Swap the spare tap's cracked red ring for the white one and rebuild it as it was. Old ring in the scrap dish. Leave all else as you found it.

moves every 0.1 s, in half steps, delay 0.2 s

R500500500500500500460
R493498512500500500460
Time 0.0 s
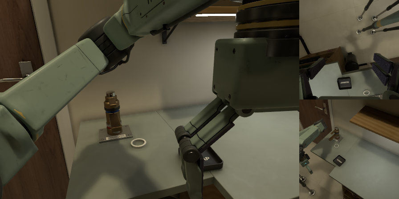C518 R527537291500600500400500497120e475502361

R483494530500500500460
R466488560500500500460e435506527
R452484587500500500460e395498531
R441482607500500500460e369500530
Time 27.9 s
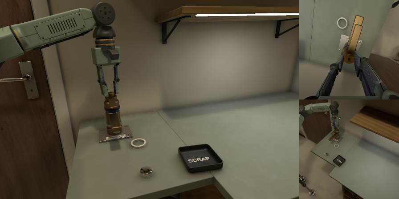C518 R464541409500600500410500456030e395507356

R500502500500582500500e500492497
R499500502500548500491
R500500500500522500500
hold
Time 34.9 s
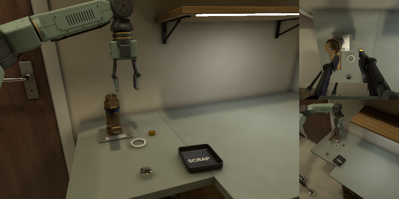C518 R476536407501600500596499528054e404501359

R479550504499500502494
R496534502
R500518500500500500478
hold
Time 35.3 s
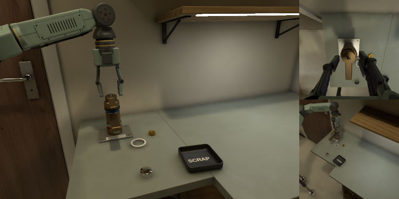C518 R464543409500600500596500528054e394506355

hold
hold
hold
hold
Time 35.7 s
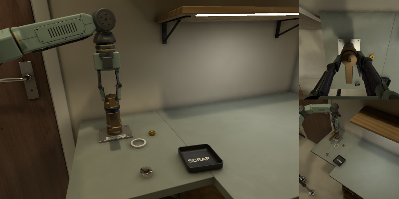C518 R463545409500600500596500528041e394507355

hold
hold
R500478500
R500456497
R496438489
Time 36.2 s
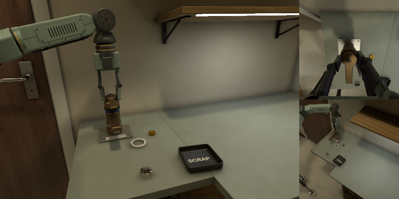C518 R463545409500600500596500528040e394507355

R489444476
R478476454e471492476
R471522435e446518469
R464566424499500502500
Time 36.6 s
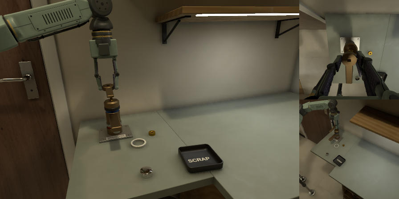C518 R462534406501600500596499528040e394502353

R465592425
R469610431
R474620440
R481622454
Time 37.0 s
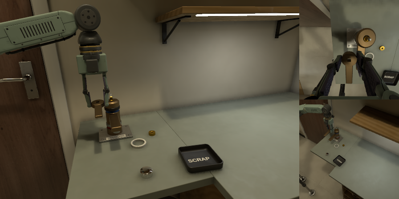C518 R455548391500600501596500528040e382507346

R487618466500500500500e467562481
R492594481e479554491
R496566492
R498536499
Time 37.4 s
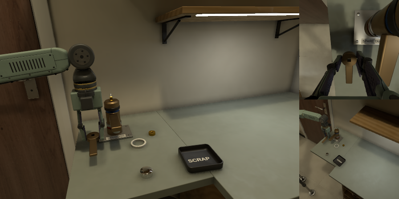C518 R451573382499600501596500528040e372519340

R500516500500500500510
R500504500500500500505
hold
hold
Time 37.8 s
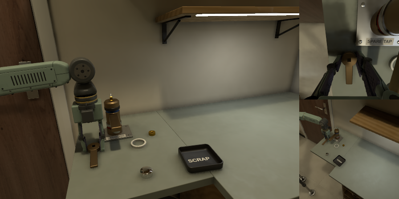C518 R451580381500600500596500528042e371524340

hold
hold
R500478500500500500508
R499452502
R500418503
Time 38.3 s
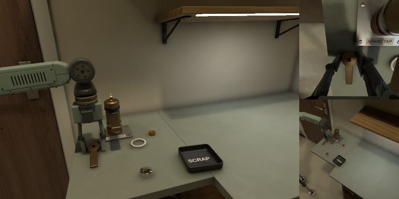C518 R451580381500600500596500528045e371525340

R502394507500500500517
R507380513
R512374523
R520382542e545446527
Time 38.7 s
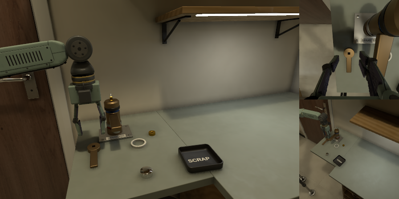C518 R451562382500600501596500528060e372517340

R526400560
R537436579
R542478588
R542526588500500500500
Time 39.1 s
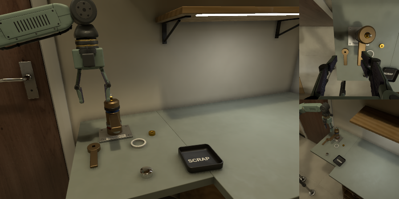C518 R456539392500600500596500528067e381505344

R533560576
R519570546
R506556518503500500494
R502536504
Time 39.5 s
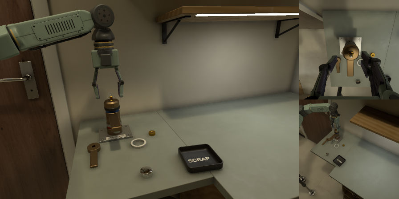C518 R463545408500600499596501528067e393505354

R499518502500500500481
hold
R500502500
hold
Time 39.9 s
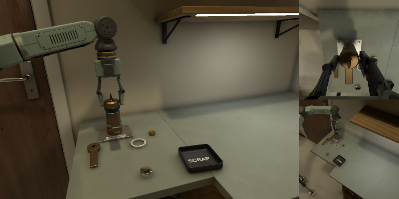C518 R463551409500600500596500528054e393509356

hold
R500502500500500500492
hold
hold
